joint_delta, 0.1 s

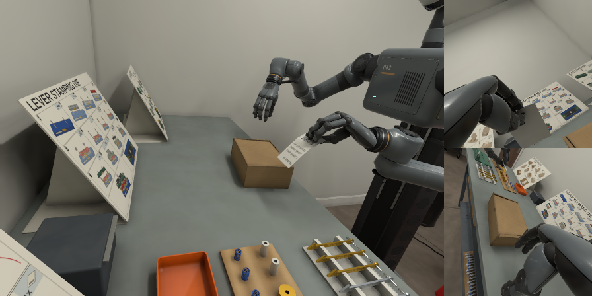R joints 20 47 -16 123 61 -80 -4, 531 -172 151, 0 0 -100, 66 76 0, 67, tips 17 5 124, 27 88 125, 6 89 124, -16 89 121. L joints -14 31 -12 119 -56 -10 88, 560 210 195, 82 -21 -52, -53 2 -85, 0, tips 16 -41 123, 24 -54 124, 6 -55 124, -13 -55 121. Torso joints 642. Base. Camera 923 710 369, -22 -90 -38, -97 19 11

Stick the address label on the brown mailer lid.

R559468453437471512511499t500500500i500500500m500500500r500499500 L547392441453396481493500t501494498i500504498m500503498r500499500
